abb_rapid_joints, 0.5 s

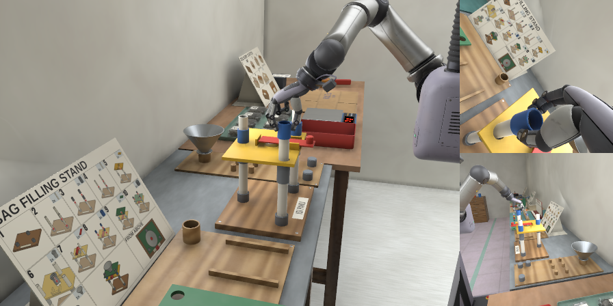R joints 138 8 66 106 -86 -60 85, 439 126 286, 1 -1 -100, 98 21 1, 27, tips 12 18 104, 20 57 105, 5 57 105, -8 36 47. Torso joints 766. Base. Camera 234 1122 617, 31 -88 -37, -95 -33 -1
MoveAbsJ [137.5,8.5,66.5,106.1,-86.3,-59.6,84.8], vmax, fine, tool0;
g_MoveTo 26.8;
Set_thumb [12.4,17.6,104.4];
Set_index [19.7,57.0,105.3];
Set_middle [5.1,57.0,105.3];
Set_ring [-8.4,36.0,46.6];
Set_torso [766.4];
Set_base [0.0,0.0,0.0];

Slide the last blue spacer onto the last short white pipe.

MoveAbsJ [136.2,8.0,65.6,107.2,-88.8,-58.7,87.2], vmax, fine, tool0;
g_MoveTo 12.1;
Set_thumb [13.0,31.6,101.4];
Set_index [18.8,50.7,103.6];
Set_middle [5.1,50.5,103.1];
Set_ring [-8.4,35.9,46.9];
Set_torso [767.4];
Set_base [0.0,0.3,0.0];
